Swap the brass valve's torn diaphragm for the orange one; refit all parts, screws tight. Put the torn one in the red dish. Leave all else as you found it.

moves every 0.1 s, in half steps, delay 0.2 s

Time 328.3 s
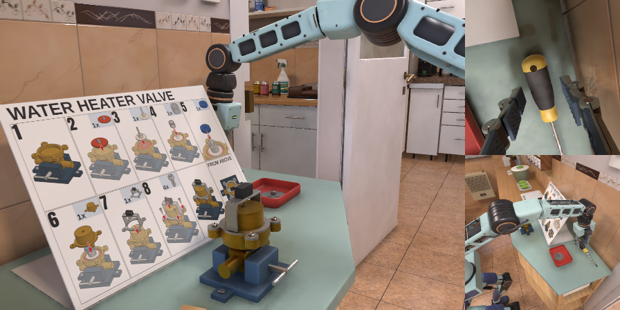C513 R486562494485599508418483555052e571478446

R540406498496500494500
R531412485497500492500
R519422476497500492500
R509436469496500494500
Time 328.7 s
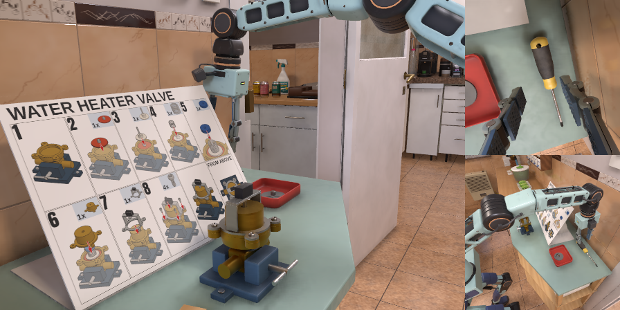C513 R493543495489599505417488555052e575471444

R505450469496500494500
R499464473
R494478478498500495500
R499490488
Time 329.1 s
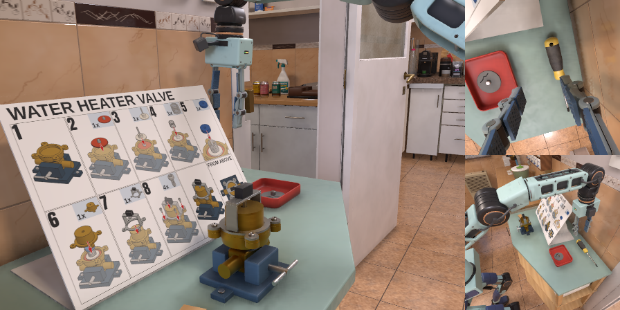C513 R496528489493600503417493555052e575468441

hold
hold
hold
hold
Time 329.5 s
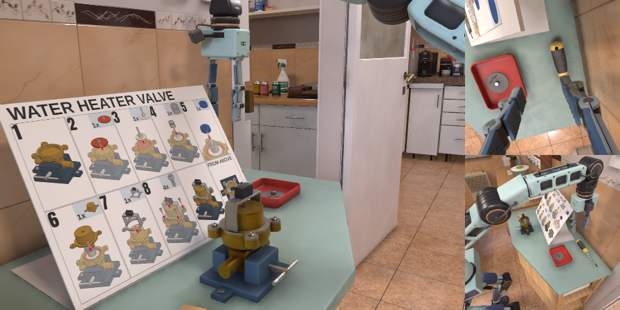C513 R496525486496600502417495555052e573469440

hold
hold
hold
hold
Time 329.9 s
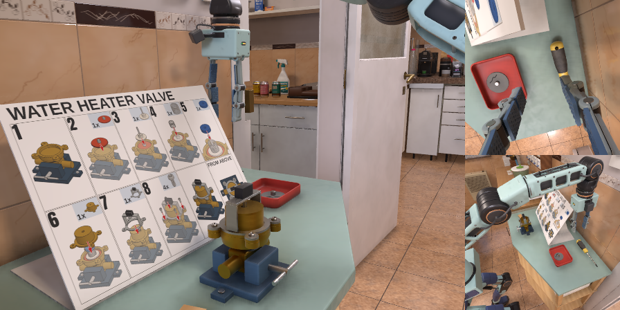C513 R496525486496600502417495555052e573469440

hold
hold
hold
hold
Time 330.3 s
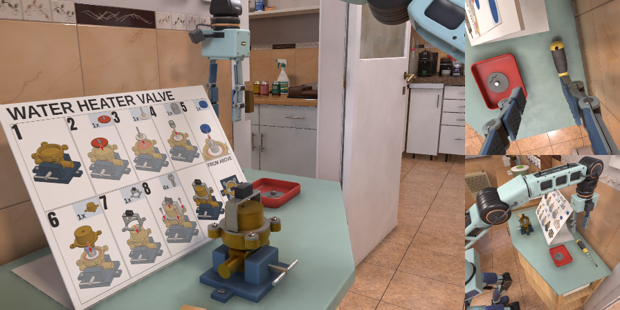C513 R496525486496600502417495555052e573469440

done
